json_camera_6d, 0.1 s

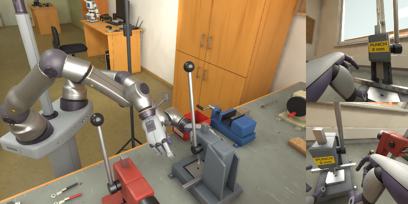R 67 181 806, 48 72 49, 2 55 -83, 34, tips 17 13 127, 26 90 128, 6 36 98, -11 31 88. L 223 197 848, 26 86 -44, -79 45 42, 41, tips 18 -8 137, 26 -95 138, 6 -36 98, -11 -31 88. Camera 677, 1 -87 -50
{"right": {"position": [0.067, 0.181, 0.806], "rotation": [0.875, -0.411, -0.256, 0.018, 0.555, -0.832], "gripper": 0.034, "thumb": [0.017, 0.013, 0.127], "index": [0.026, 0.090, 0.128], "middle": [0.006, 0.036, 0.098], "ring": [-0.011, 0.031, 0.088]}, "left": {"position": [0.223, 0.197, 0.848], "rotation": [-0.562, -0.233, -0.794, -0.786, 0.450, 0.424], "gripper": 0.041, "thumb": [0.018, -0.008, 0.137], "index": [0.026, -0.095, 0.138], "middle": [0.006, -0.036, 0.098], "ring": [-0.011, -0.031, 0.088]}}

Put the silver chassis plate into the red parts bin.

{"right": {"position": [0.073, 0.199, 0.809], "rotation": [0.873, -0.415, -0.257, 0.018, 0.553, -0.833], "gripper": 0.035, "thumb": [0.017, 0.012, 0.127], "index": [0.026, 0.089, 0.128], "middle": [0.005, 0.037, 0.098], "ring": [-0.011, 0.031, 0.088]}, "left": {"position": [0.227, 0.201, 0.844], "rotation": [-0.562, -0.231, -0.794, -0.786, 0.450, 0.425], "gripper": 0.042, "thumb": [0.016, -0.007, 0.136], "index": [0.027, -0.095, 0.138], "middle": [0.005, -0.035, 0.098], "ring": [-0.011, -0.031, 0.087]}}
